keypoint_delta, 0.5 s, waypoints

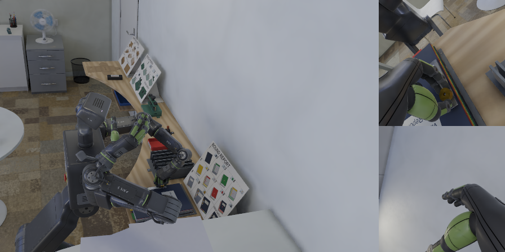R -144 606 1070, 4 -56 83, 90 -34 -27, 96, tips 15 -12 123, 21 106 124, 4 106 125, -13 107 122, -28 104 102. L -14 1269 1540, 1 100 0, 96 -1 30, 17, tips 16 -32 124, 24 -65 125, 6 -63 125, -10 -40 65, -21 -39 58. Base. Camera 2117, 5 50 87, 99 -10 0

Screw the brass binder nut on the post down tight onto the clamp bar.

R500500499500500500500500500 L499500499483500482513499518t500484495i499507498m499507497r500500494l501499495 B500500500
